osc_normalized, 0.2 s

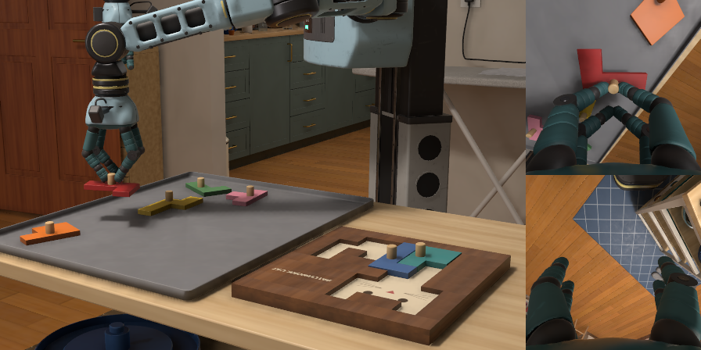R 519 -213 1029, 1 -1 -100, 0 100 -1, 112, tips 19 -66 131, 19 66 131, -19 66 131, -19 -66 131. L 585 303 884, 0 0 -100, 91 -41 0, 8, tips 19 12 130, 19 -12 131, -19 -5 129, -19 6 129. Base. Camera 702 1654 1188, -26 -94 -23, -96 27 -1

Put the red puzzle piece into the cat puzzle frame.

[0.000, 0.000, 0.000, 0.000, 0.000, 0.000, -1.00, 0.000, 0.000, 0.000, 0.000, 0.000, 0.000, 0.000, 0.000, 0.000, 0.000, 0.000, 0.000, 0.000, 0.000, 0.000, 0.000, 0.000, 0.000, 1.00, 0.000, 0.000, 0.000, 0.000, 0.000, 0.000, 0.000, 0.000, 0.000, 0.000, 0.000, 0.000, 0.000, 0.000, 0.000]
